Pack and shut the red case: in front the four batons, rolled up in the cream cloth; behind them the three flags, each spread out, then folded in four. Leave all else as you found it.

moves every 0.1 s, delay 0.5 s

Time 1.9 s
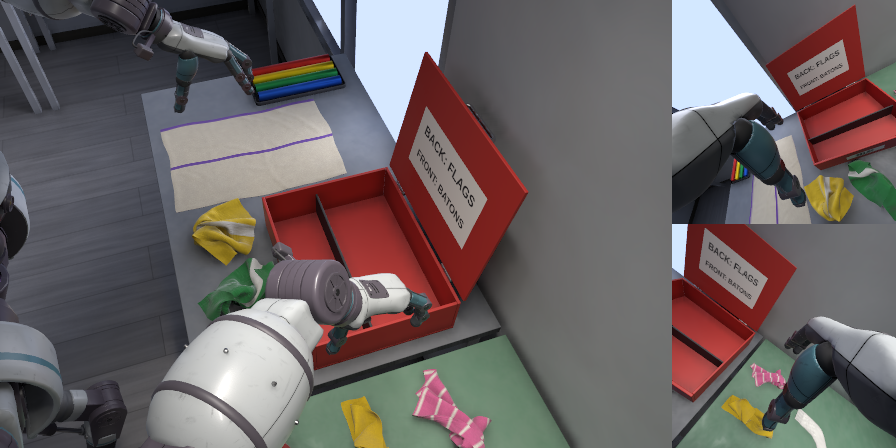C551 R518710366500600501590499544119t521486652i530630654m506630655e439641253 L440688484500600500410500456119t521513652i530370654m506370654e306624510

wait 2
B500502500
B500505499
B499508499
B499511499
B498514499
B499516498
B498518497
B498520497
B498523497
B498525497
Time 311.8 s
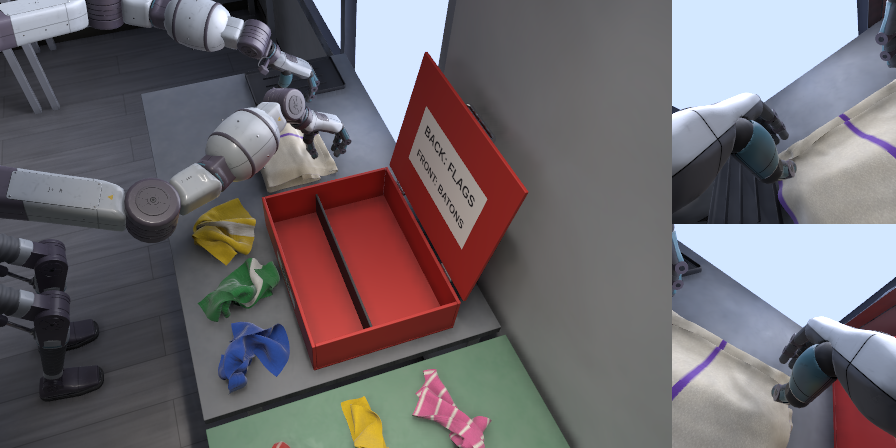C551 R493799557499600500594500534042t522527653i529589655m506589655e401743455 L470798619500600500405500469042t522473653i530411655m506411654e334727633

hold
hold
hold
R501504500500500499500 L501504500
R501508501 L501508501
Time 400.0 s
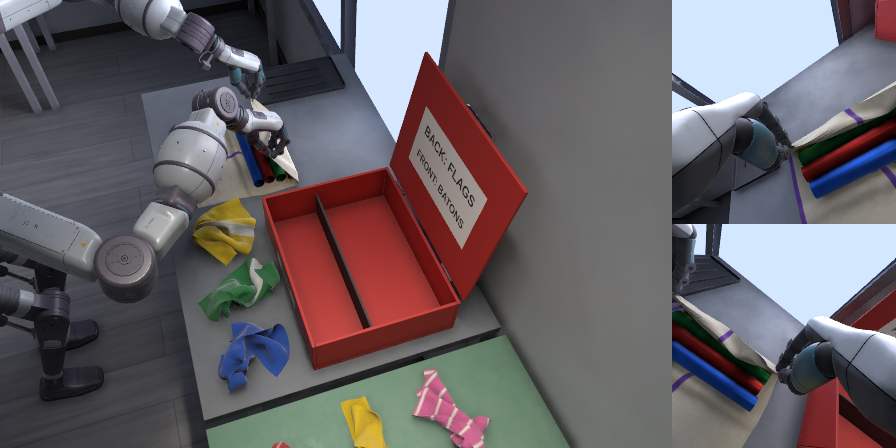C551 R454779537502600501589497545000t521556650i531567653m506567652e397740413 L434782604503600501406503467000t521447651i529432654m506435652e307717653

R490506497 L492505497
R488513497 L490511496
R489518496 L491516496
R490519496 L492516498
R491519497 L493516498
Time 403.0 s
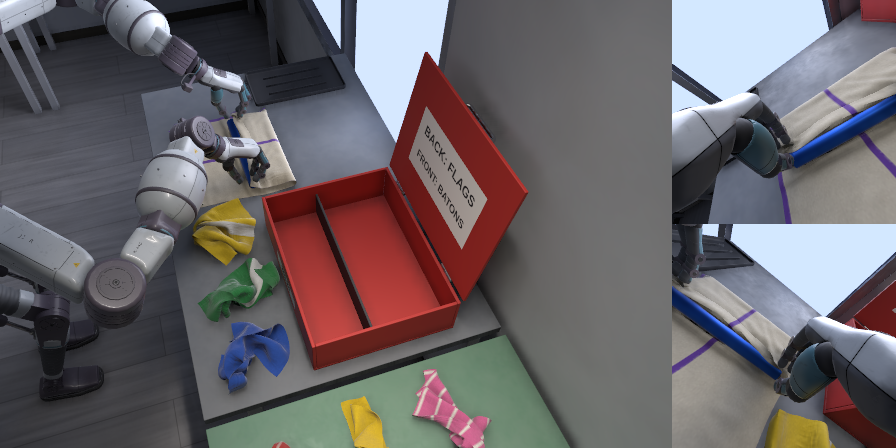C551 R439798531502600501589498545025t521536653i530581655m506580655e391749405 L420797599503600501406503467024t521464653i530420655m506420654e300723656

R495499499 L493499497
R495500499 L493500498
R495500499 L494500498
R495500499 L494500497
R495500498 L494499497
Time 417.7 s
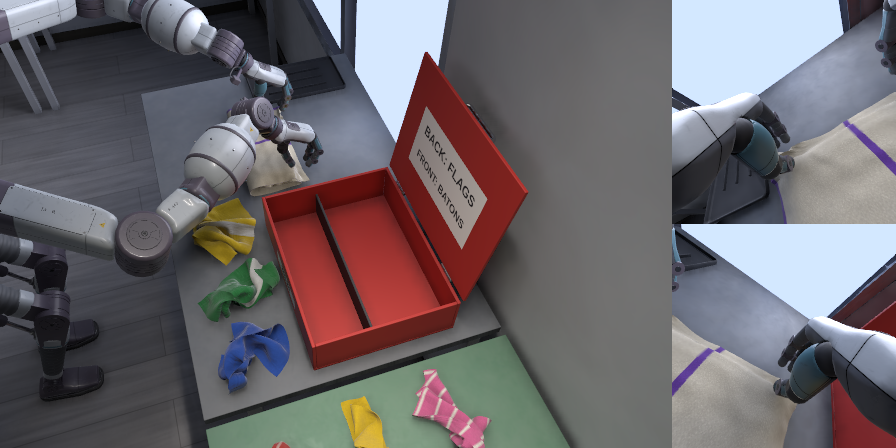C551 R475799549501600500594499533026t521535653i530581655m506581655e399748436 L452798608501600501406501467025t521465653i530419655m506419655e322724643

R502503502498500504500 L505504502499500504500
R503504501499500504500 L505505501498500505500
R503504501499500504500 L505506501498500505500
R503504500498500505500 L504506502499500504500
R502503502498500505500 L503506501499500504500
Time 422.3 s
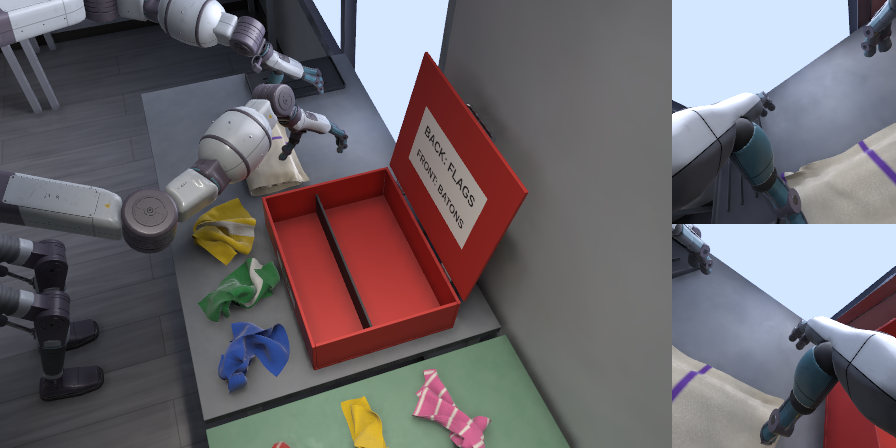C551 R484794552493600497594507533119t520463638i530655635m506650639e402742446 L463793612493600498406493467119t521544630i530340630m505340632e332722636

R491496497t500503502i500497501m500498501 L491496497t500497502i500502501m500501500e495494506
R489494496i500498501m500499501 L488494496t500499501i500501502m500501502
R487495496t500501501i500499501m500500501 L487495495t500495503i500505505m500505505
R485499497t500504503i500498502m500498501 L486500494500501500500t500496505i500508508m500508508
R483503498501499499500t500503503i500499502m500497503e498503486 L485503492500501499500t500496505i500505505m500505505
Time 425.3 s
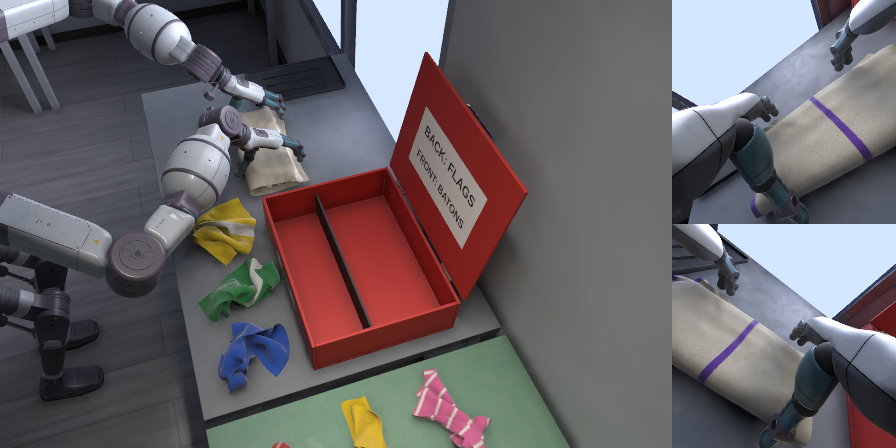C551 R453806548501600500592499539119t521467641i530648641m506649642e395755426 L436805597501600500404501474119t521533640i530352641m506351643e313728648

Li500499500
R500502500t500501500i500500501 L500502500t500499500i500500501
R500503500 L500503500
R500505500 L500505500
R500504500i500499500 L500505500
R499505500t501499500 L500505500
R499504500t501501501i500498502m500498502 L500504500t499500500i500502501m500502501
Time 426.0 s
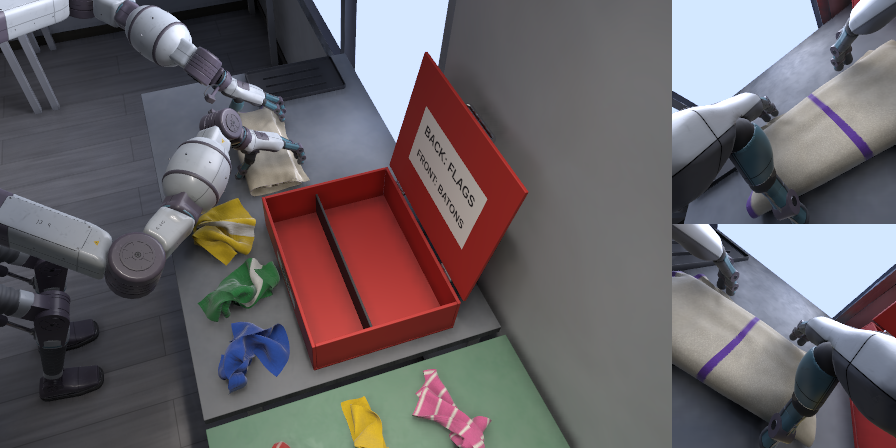C551 R453807548501600501592499539119t521467641i530648641m506649642e395755426 L436806597501600500404501474119t521533641i530351641m506351643e313727648

Rt501502501i500498501m500499500 L499501499
R498500499t500506503i500496502m500498500e501496498 L498499499t500498501i500503502m500502501
R498498499t500502501i500498502m500497502e502496498 Lt500499501i500501501
R499497499i500499500m500500501 L499498500t500495502i500503501m500502500
R500498500t500504502i500497502m500499501 L500498500t500498501i500503502m500503502
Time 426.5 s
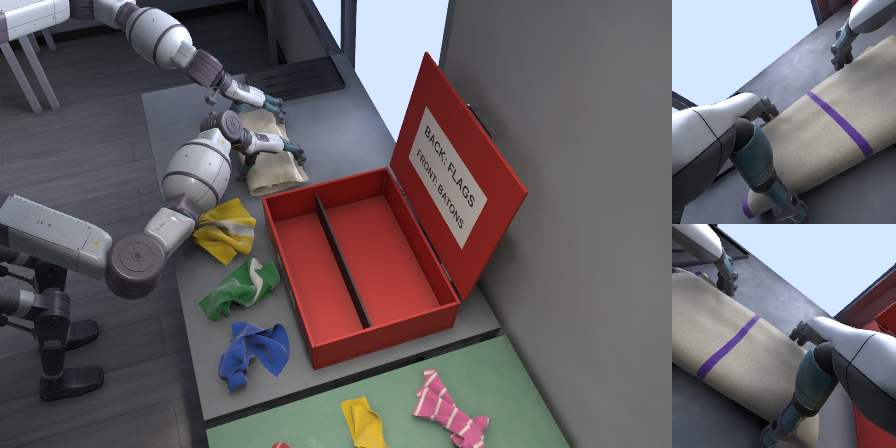C551 R453809548501600500592499539119t521468641i530648642m506649642e394756426 L436809597501600500404501474119t522530642i530352642m506351643e313729648

Rt500501500m500499501 Lt500499501i500501500m500500501
R500498500t500503502i500497503m500495504 L500498500t500497502i500503502m500501501
R500498500t500502502i500497503 Lt500499501i500501501m500502501
Rt500503502i500496503m500495503 L500498500t500497503i500503503m500505504
R501498500i500494503m500495503 Li500503503m500506505
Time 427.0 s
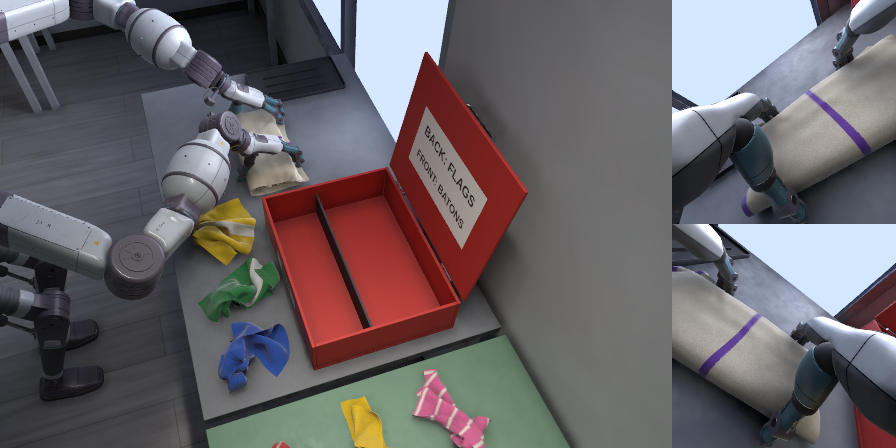C551 R452809548501600500592499539119t521472643i530644644m506646644e395755425 L435808596501600500404501474119t521528643i530356644m506354644e313729648

R500498500t500502501i500495503m500495503 L500498500t501497501i500505503
R500498500t500503502i500495503m500496503 Lt501496502i500506504m500506504
R500498500t500506504i500496503m500496503 L500498500501500499500t500494503i500506503m500506503
Rt500504503i500495503m500495503 L500498500t500492505i500505503m500506503
R500498500t500504502i500495502m500495503 Lt500496502i500506503m500506502
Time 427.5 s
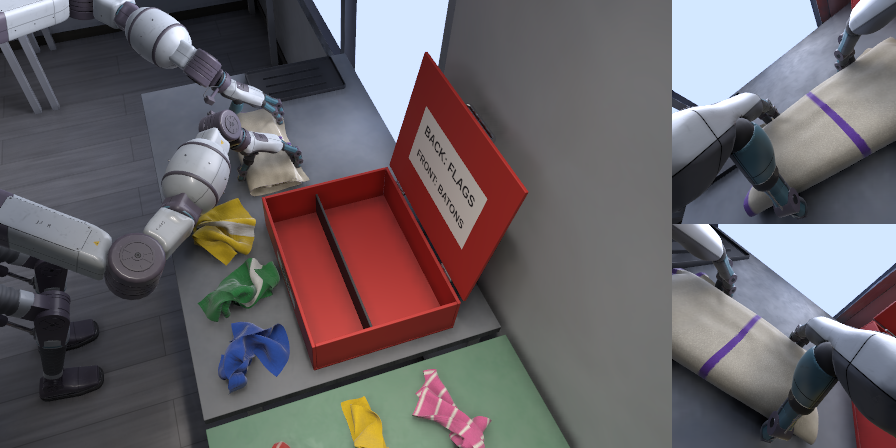C551 R452808548501600501592499539119t521476646i529639648m506641648e395755425 L435807596501600500404501474119t521525646i530358646m506358647e313728648

Rt500506503m500496502 L500498501t500495503m500504502
Rt500505501i500494502m500499500 Lt500493502i500505502m500502501
Rt500513503i500490503m500497500 Lt500485504i500509503m500504501
Rt500519505i500485505m500494501 Lt500478506i500514504m500507501
Rt500520505i500484505m500494501 Lt500479506i500514505
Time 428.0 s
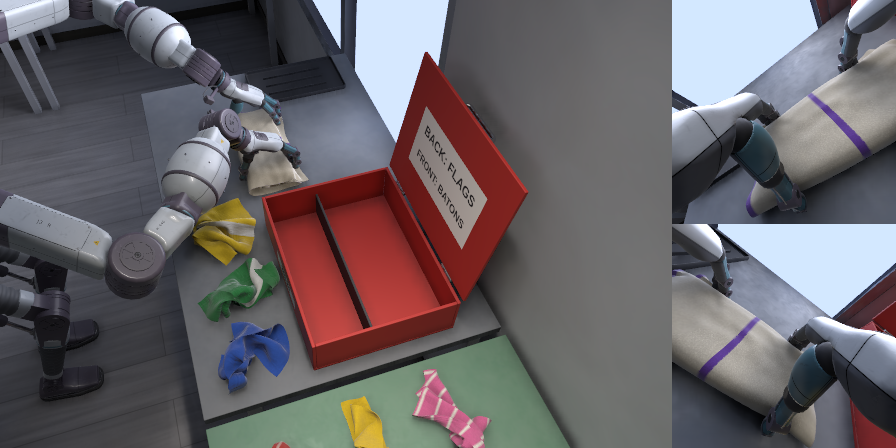C551 R452807548501600501592499539119t521480649i529634652m506633653e395754426 L435806596502600501404502474119t521519650i529366651m506367653e312728649

R500500500t500513504i500490503m500495501 Lt500488503i500508503m500505501
Rt500512503i500492501m500492500 Lt500492501i500506501m500506500
Rt500509502i500492500 Lt500491501i500508501
Rt500510502i500492500
Rt500510501i500491500 Lt500489502m500502500
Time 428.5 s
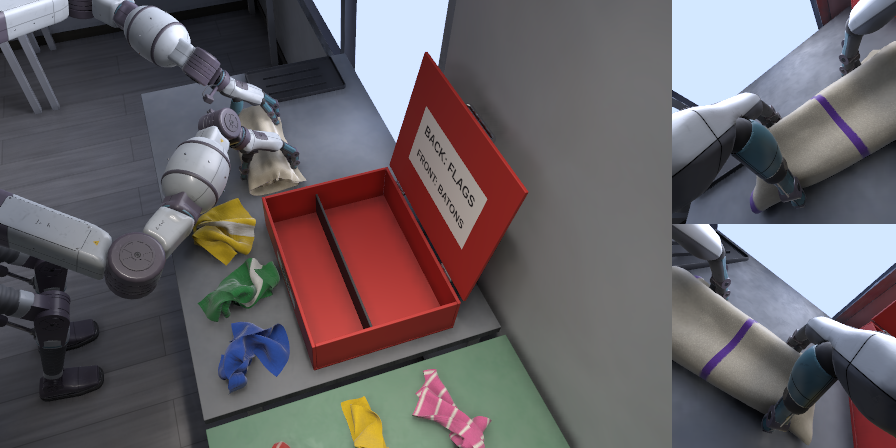C551 R452807548501600501592499539111t521494653i529622656m506627655e395754425 L435806597502600501404502474108t521504654i529377655m506374655e312728649

Rt500510501m500498500 Li500506501
hold
Ri500491501 Li500505500
Rt500505500i500494500 Lt500488501
Rt500502500i500496500m500501500
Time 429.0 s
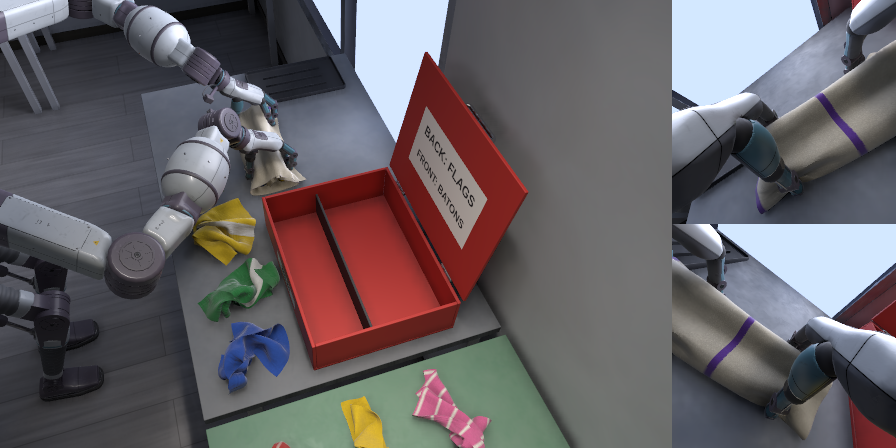C551 R452807548501600500592499539098t521499655i529618656m506618655e395754425 L435805597502600501404502473100t522502655i529382657m506381655e312728649

Rt500500499i500497500
Rt500499499i500498500 Li500505500m500501500
Rt500498500i500499500 Li500505500
Rt500499500 Lt500488502i500505500
Rt500499500 Li500505500m500501500
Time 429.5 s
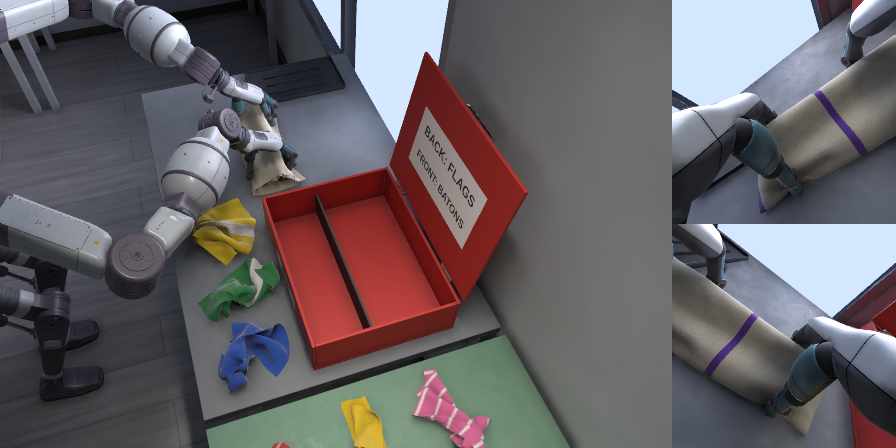C551 R452807548501600500592499539095t522501655i529616655m506617655e395754426 L435805597502600501404502473098t522501655i529383657m506382655e312728649

Li500505500
Lt500487501i500505500
R500500500500500499500t500502500i500498500 Li500505500
Rt500506500i500496500m500498499 L499502500i500505500
R500500500t500512501i500493501m500496500 L499502500500501500500i500505500
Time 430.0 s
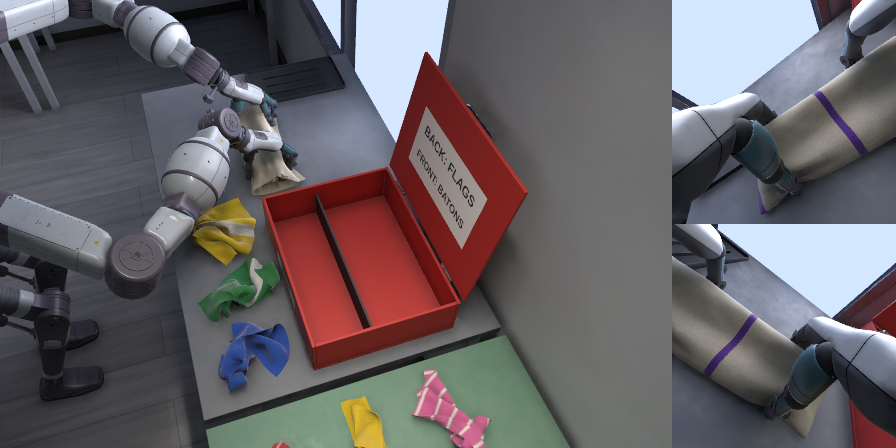C551 R452807548501600501592499539098t522498654i529615655m506618655e395754425 L435805597502600501404503473098t521501655i529384657m506382655e312728649

Rt500515501i500490501m500495500 Li500505500m500501500
Li500505500
Rt500511501 Li501506500
Rt500514501i500489501m500497500 Li501506500
Rt500513500i500490500m500497500 Li500504499
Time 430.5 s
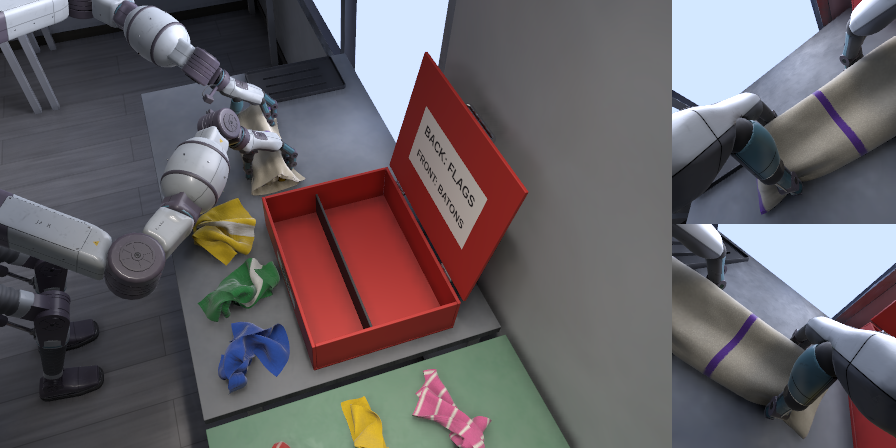C551 R452807548502600501592498539095t522500654i530615655m506616654e395755425 L435805597503600501404503474097t521501655i529384657m506383655e312728649

Rt500513500i500490500
Rt500513500i500489500m500497500
Rt500511500i500490500m500496500 L500501500500500500500t500492500i500503499m500502499
Rt500510499m500496499 Lt500492500
Rt500511499i500490499m500496499 Li500504500m500503500
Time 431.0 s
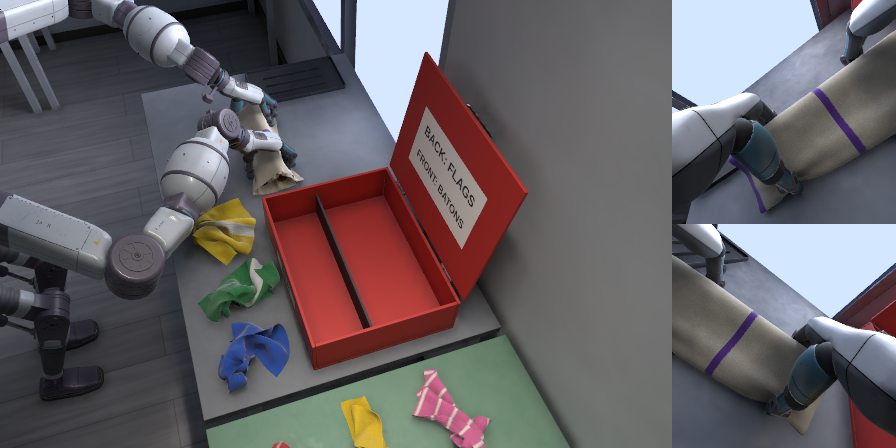C551 R452807548502600501592498539087t522505654i530612655m506612655e395755425 L435805597503600501404503474093t522499655i529387658m506384655e312728649

Ri500493499m500496500 L501500500t500493499i500505500m500503500
Rt500506499i500495499 Lm500503500
Rt500501499i500499500m499500500 Lt500492499i500505500m500503500
Rt499497499i500504500m499503500 Lt500491499i500507499m500504500
Rt499495500i500506500m500504500 Lt500490499i500508499m500505500
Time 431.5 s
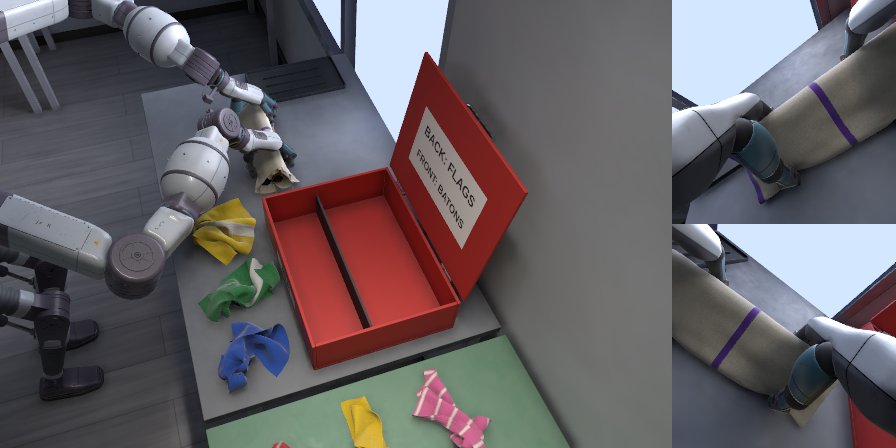C551 R452806548502600501592498539071t522513654i530603655m506606654e395754425 L435806597502600501404502474081t521490655i529390656m506386654e312728649

Lt501489499i500508500m500505500
Lt500489499i501508500m500506500
Lt500493499m500506500
Lt500495499
Rt500503500i500498500m500499500 Lt500496499i500504499
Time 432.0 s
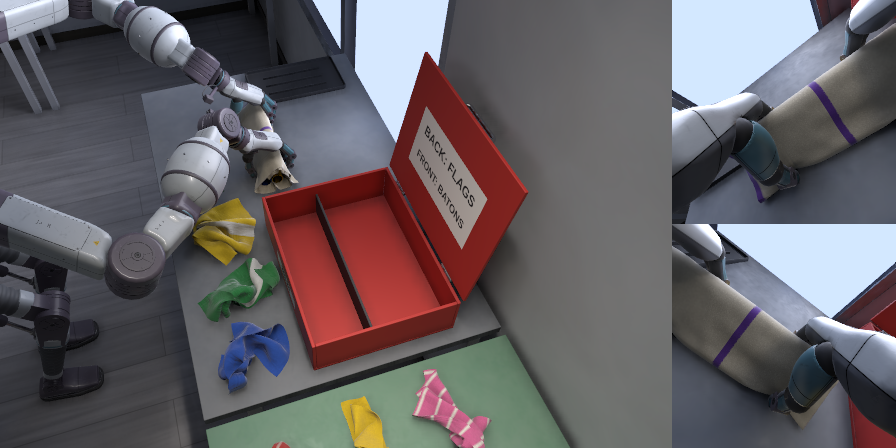C551 R452806548501600501592498539075t522510653i530606654m506606654e395754425 L435806597502600500404502474073t522486654i529394655m506392654e312728649

Rt500509500i500494500m500498500 Lt500500499i500501500m500499500
Rt501514500i500491500m500496500 Lt500504500i500497500m500497500
Rt501514500i500491500m500495500 Lt500505500i500496500m500496500
Rt500508500m500495500 Lt499505501
Rt500505499i500495500 Lt500503500
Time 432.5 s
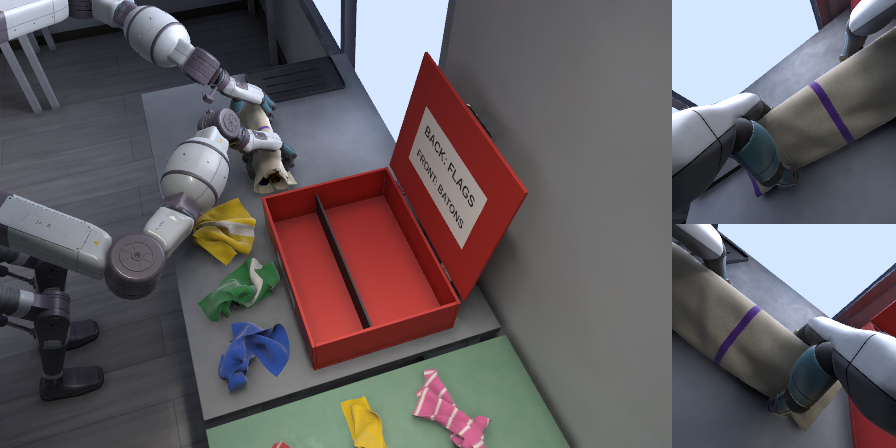C551 R452807548502600501592498539079t521508653i530608654m506607654e395754425 L435806597502600501404502474065t522484653i530398655m506398655e312728649

Rt500503499i500496500 Lt500501500
Rt500503500
Rt500502500i500497500 Lt500499500
R500499500500500499500t500501500i500499500m500501500 Lt500495500i500503500m500502500
Rt500498500i500501500m500502500 Lt500498500i500501500m500501500
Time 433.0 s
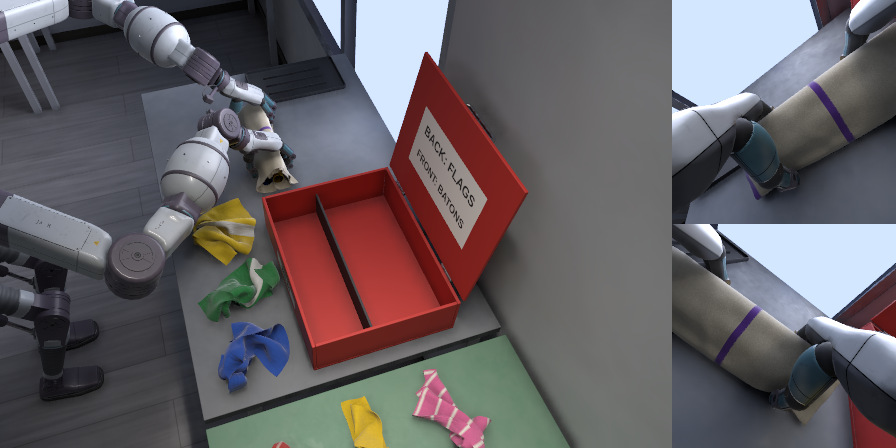C551 R452807548501600501592498539065t521516654i530602654m506601654e395754425 L435806597502600501403502474075t521490653i530394655m506395654e312728649

Rt500498500i500502500m500503500 Lt500496500i500502500m500502500
Rt500498500 Lt500490500i500506500m500504500
Lt501486499i500509499m500505499
Rt500503500i500498500m500499500 Lt501484498i500511499m500506499
Rt501509500i500494500m500497500 Lt501488499i500509500
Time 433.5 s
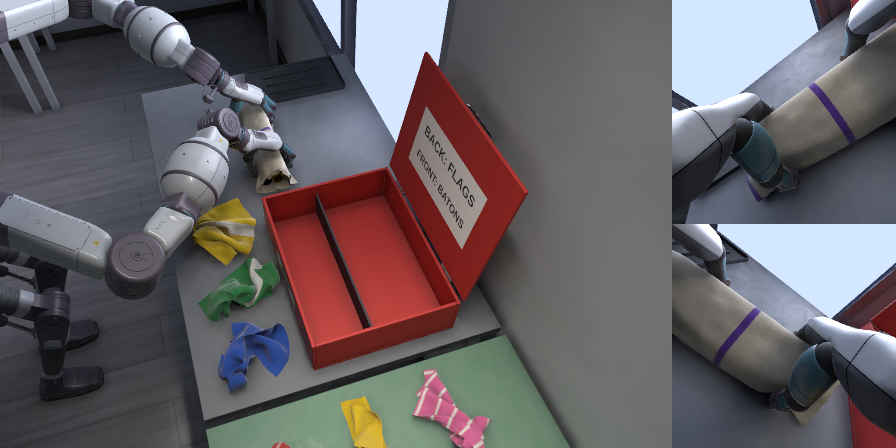C551 R452806548502600501592498539067t521514653i530602654m506602654e395754425 L435806597502600501403502474072t522488653i530396655m506396655e312728649

Rt501515499i500491500m500495500 Lt500492500i500507500
Rt501516498i500490499m500495499 Lt500494500i500506500m500503500
Rt501512499i500491500 Lt500495500i500504500
R500500500t500509500i500493500m500497500 Lt500496500m500502500
Rt500506500i500494500m500498500 Lt500497500i500503500
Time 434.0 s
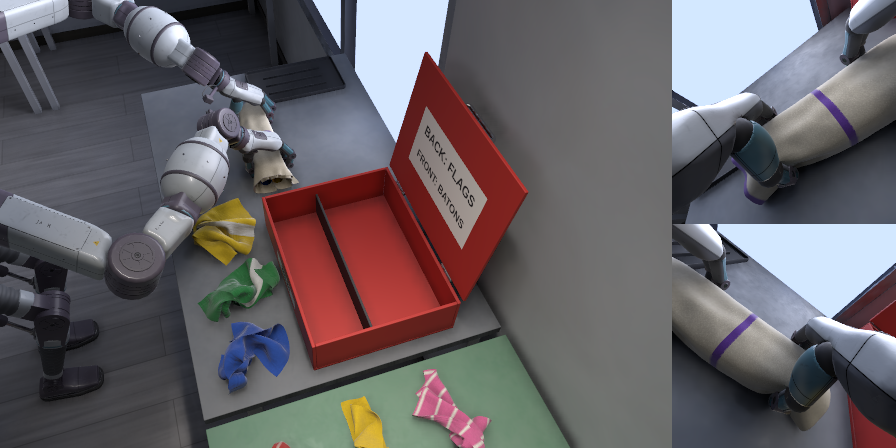C551 R452806548502600501592498539067t521515653i530602654m506603654e395754425 L435806597502600501403502474064t522483653i530398654m506399654e312728649

Rt500505500i500495500m500499500 Lt500498500
Rt500504500i500496500 L499500500i500502500m500501500
Rt500503500i500497500 Lt500498500
hold
Rt500502500
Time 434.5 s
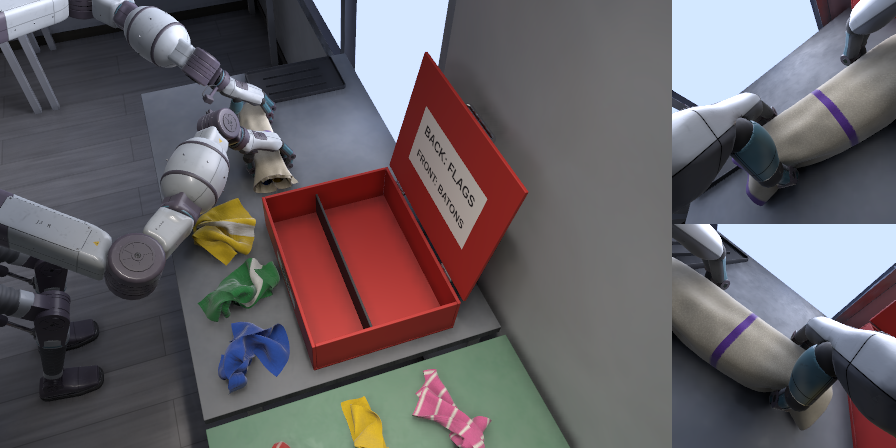C551 R452807548502600501592498539065t521516654i530602655m506600654e395755425 L435806597502600501404502474065t522485654i530399655m506399654e312728649

Ri500498500m499500500 Lt500498500
Li500501500
Lt500499500
hold
Rm501500500
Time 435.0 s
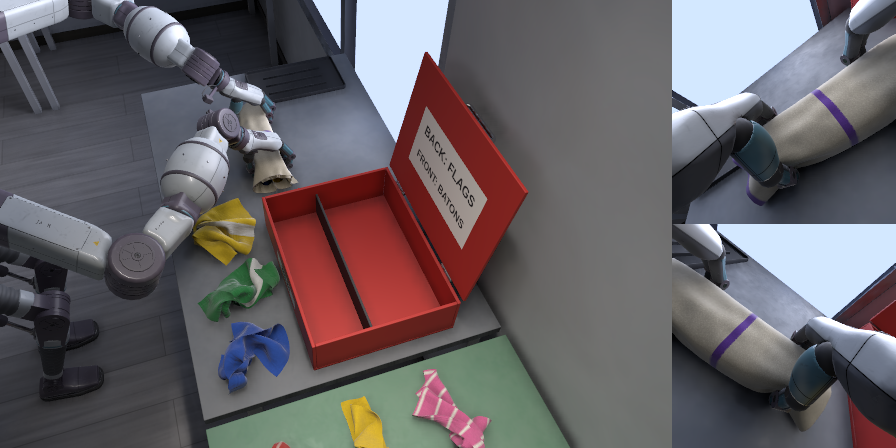C551 R452807548502600501592498539066t521515654i530602655m506600654e395755425 L435806597502600501404503474065t522485654i530399655m506399654e312728649

Rt500505500i500496500m501499500 Lt500495500i500504500m500502500
Rt501511499i500492500m500497500 Lt500489499i500507499m500504499
Rt501517498i500489499m500495499 Lt500483498i500511499m500506499
Rt501518498i500488499m500495499 Lt500482498i500512499
R500500500t501518498m500495499
Ri499487498m500495499 Lm500506499
Rt501515498i499488499m500495500 Lt501484498i499512499m500506500
hold
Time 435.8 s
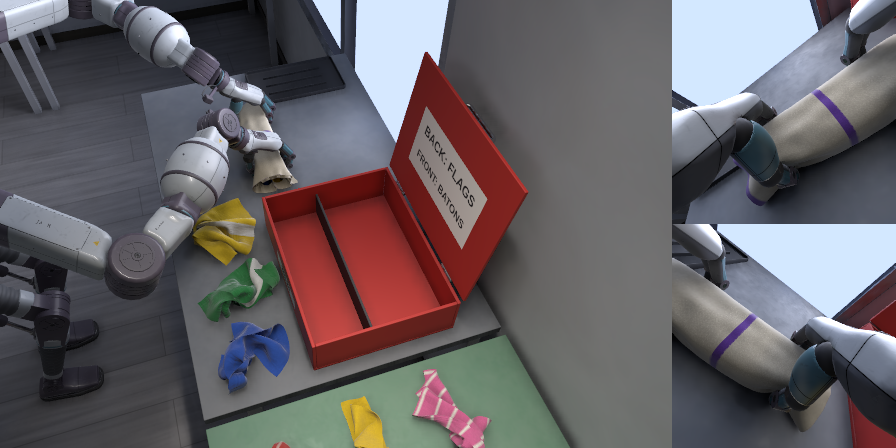C551 R452807548502600501592498539065t521516654i530601655m506600654e395755425 L435806597502600501404503474064t522485654i530399655m506400654e312728649

Rt501516498i500488499 Lm500506499
Ri500487498m500495499 Lm500506499
hold
hold
hold
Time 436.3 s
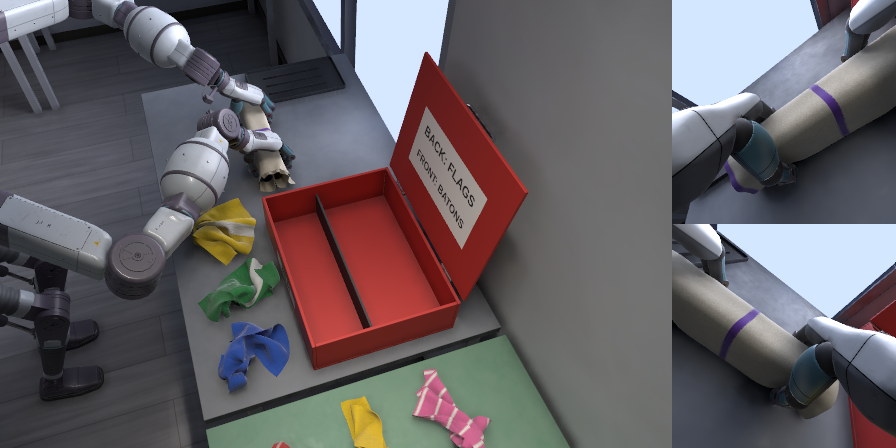C551 R452807548502600500592498539055t522521653i530598655m506596654e395755425 L435806597502600501404503474056t522479653i530402655m506403654e312728649

hold
Rt501517497 Lt501483498
hold
L500500500500500499500
Li500512499
Lm500506499
hold
Li500512498
hold
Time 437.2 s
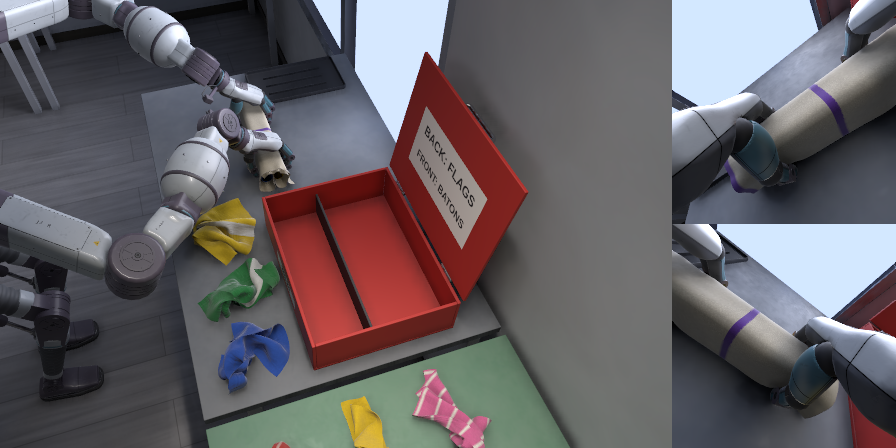C551 R452807548502600501592498539055t522521653i530597654m506595654e395755425 L435806597502600501403503474056t522480653i530403655m506404655e312728649

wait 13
R500497500 L500497499
R500494500 L500494499e500494501
R500492500 L500491500
R499491500501499500500 L500491500
R499492500 L500492500
R499492500 L500491500
R500492500 L500491500
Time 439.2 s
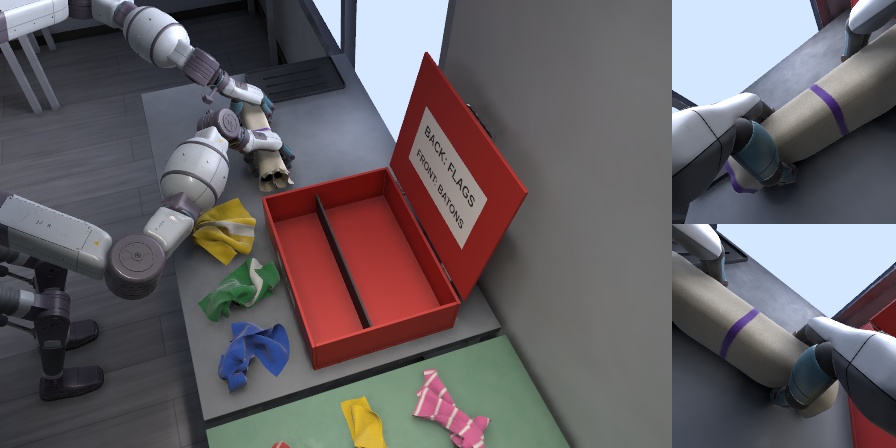C551 R452806548502600501592498539054t522521653i530597654m506595654e395754425 L435806596503600501404503474055t522480653i530403654m506404655e312728649

R500492500 L500492500
R500492500 L500492500
R499492500 L500492500
R500492500 L500492500
R500493500 L500493500
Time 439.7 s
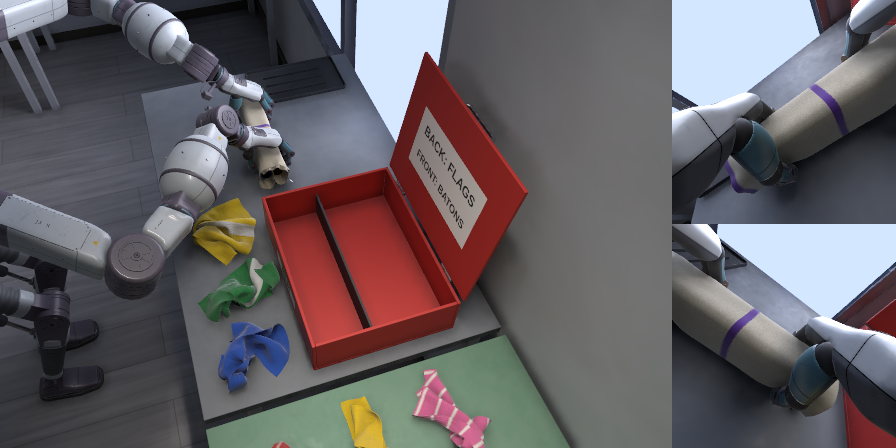C551 R452802548503600501592497539054t522521653i530597654m506595654e395753425 L435802597503600501404503474055t522480653i530403654m506404655e311726650

R500495500 L500495500
hold
hold
hold
hold
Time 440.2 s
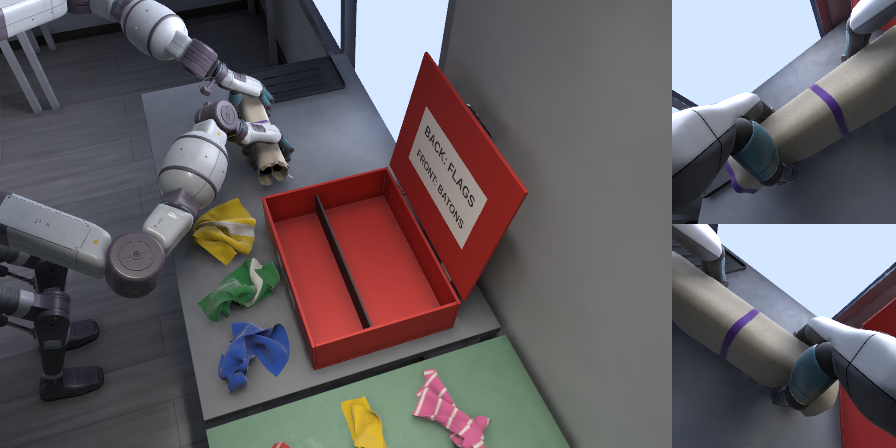C551 R452799548503600501592497539054t522521653i530597654m506595654e396752425 L435798597503600501404503474055t522480653i530403654m506404655e311724650

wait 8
R500493500 L501493500
R501487501e504491501 L501486500
R502482501 L502481500
R501482501 L501482500e501489501
R501483500 L502483500e501489501
R502482501 L502483500e501490501
R502483501 L502483500
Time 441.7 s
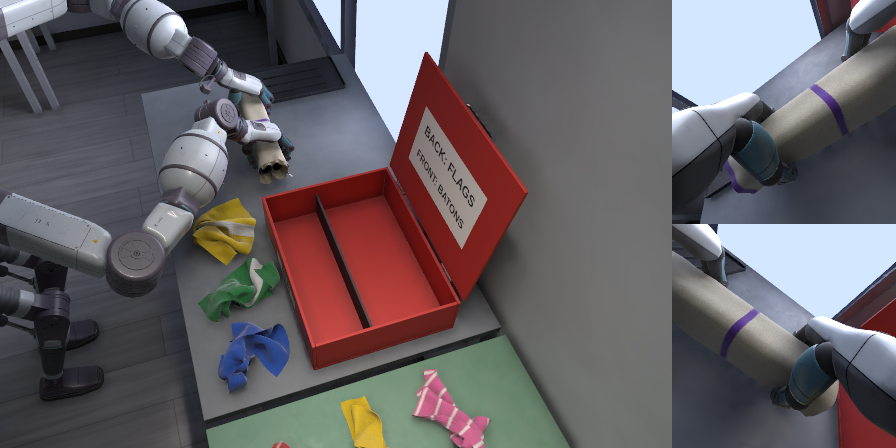C551 R452797548502600501592497539054t522521653i530597654m506595654e397750425 L436796597503600501404503474055t522480653i530403654m506404655e311723650

R502482501 L502482501
R501483501 L502482501
R501483501 L501483500
R501483501 L501483500
R502482501 L502483500
